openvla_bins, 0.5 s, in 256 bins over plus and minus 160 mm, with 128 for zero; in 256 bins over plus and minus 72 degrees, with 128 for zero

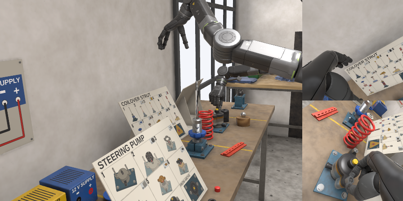R 404 46 1706, 5 97 23, -61 22 -76, 3, tips 15 34 124, 16 60 125, 7 43 72, -10 40 64, -21 40 57. L 106 -245 1295, 5 97 23, 88 7 -47, 96, tips 15 12 123, 21 -106 124, 4 -106 125, -13 -107 122, -28 -104 102. Base. Camera 567, -5 -97 -23

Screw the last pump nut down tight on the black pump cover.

128 128 128 132 203 146 0 128 129 128 128 128 128 128 128 125 128 128 125 128 129 126 128 128 128 128 128 128 255 128 128 128 128 128 128 128 128 128 128 128 128 128 128 128 128 128 128
